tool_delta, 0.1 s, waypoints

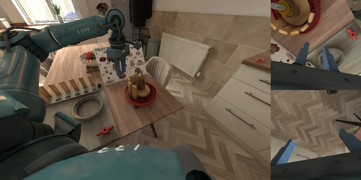R 447 164 33, 0 100 0, -90 0 43, 110. L -71 244 399, 0 100 1, -46 1 -89, 33. Base. Head 26 43. Camera 506, 0 68 73, 100 0 0

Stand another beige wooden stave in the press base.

R500500499 L450526496500499489500 B500500500 E499500
